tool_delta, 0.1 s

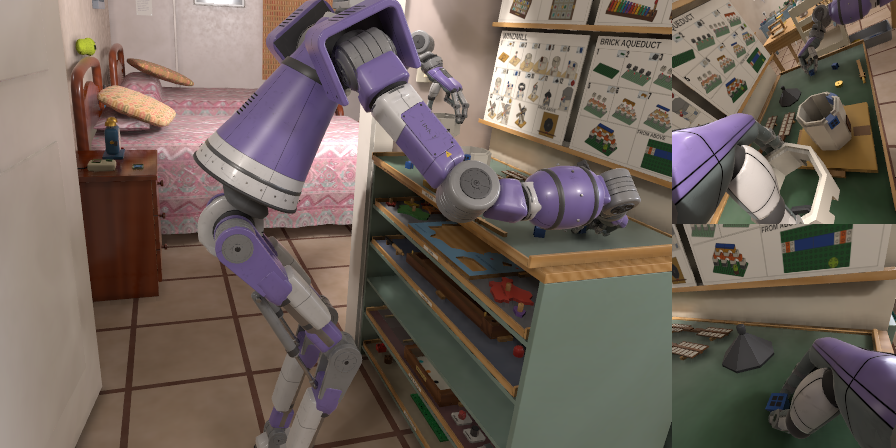R 575 405 1145, -27 76 60, 91 -1 42, 5, tips 16 33 124, 15 61 125, 7 44 71, -10 40 62. L 325 240 1598, 0 100 0, -79 0 61, 93, tips 14 7 124, 23 -102 125, 6 -101 126, -10 -43 55. Base. Camera 1235, 2 35 94, 100 -5 0

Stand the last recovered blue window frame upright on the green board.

R508499493498482488495t500504499i500497499m500500497r500500497 L500500500500500500485t500483502i499509502m500508500r500500500 B500500500
